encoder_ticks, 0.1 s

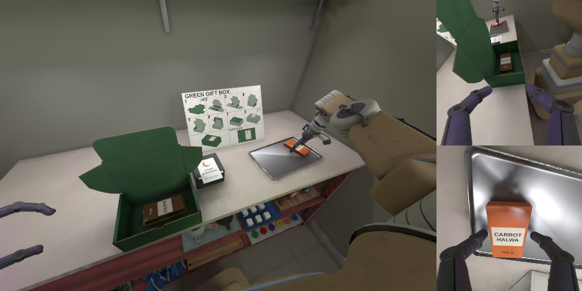R joints 91 51 -137 20 -48 50 -15, 443 -669 821, 26 4 -97, -16 99 0, 76, tips 0 -47 146, 0 46 147. L joints 80 69 -71 98 -65 43 121, 386 258 975, 2 -83 -56, -98 10 -17, 60, tips 0 39 147, 0 -38 146. Torso joints 443. Base. Head -26 40. Camera 103 -38 1322, 69 -34 -64, -44 -90 0
3080,2623,491,2274,1508,2614,1875,76,0,-47,146,0,46,147,2961,2828,1246,3158,1312,2539,3421,60,0,39,147,0,-38,146,443,0,0,2048,1752,2502

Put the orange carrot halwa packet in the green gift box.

3080,2623,491,2273,1507,2614,1875,52,0,-35,146,0,34,147,2961,2828,1246,3158,1312,2539,3421,61,0,39,146,0,-39,147,443,0,0,2048,1752,2503
